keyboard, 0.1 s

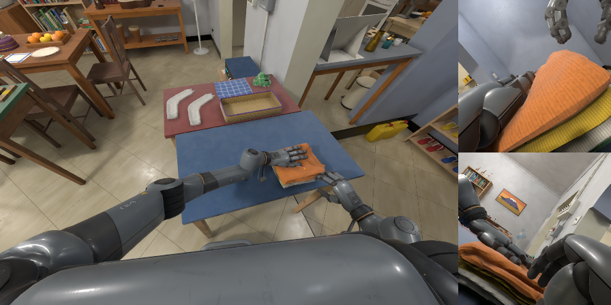R 364 574 246, -24 74 63, -20 -67 71, 38, tips 17 20 124, 26 74 125, 6 74 124, -15 74 121. L 271 640 371, 48 86 14, -83 50 -24, 28, tips 58 -103 74, 33 -143 96, 6 -153 102, -22 -145 97. Camera 649, 0 82 57, 100 0 0

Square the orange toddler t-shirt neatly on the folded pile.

R> d1 r4 w2 i1 e1 L> x1
